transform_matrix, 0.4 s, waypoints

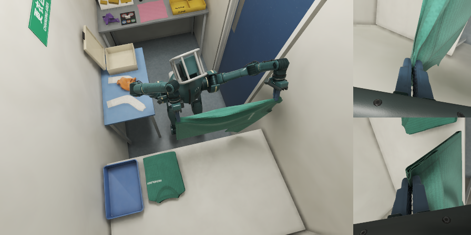R 417 -149 544, 58 0 -81, -81 0 -58, 4. L 420 461 546, 58 1 -81, -81 0 -58, 5. Base. Camera 813 -218 1505, -39 6 -92, 22 97 -3
right matrix: -0.002 -0.812 0.584 0.417 -1.000 0.001 -0.001 -0.149 0.000 -0.584 -0.812 0.544; gripper: 0.004
left matrix: 0.000 -0.814 0.582 0.420 -1.000 0.003 0.005 0.461 -0.006 -0.582 -0.814 0.546; gripper: 0.005
base: 0.000 0.000 0.000

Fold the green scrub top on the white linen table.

right matrix: -0.002 -0.810 0.586 0.417 -1.000 0.002 -0.001 -0.149 0.000 -0.586 -0.810 0.544; gripper: 0.000
left matrix: 0.001 -0.812 0.583 0.420 -1.000 0.003 0.006 0.461 -0.006 -0.583 -0.812 0.546; gripper: 0.000
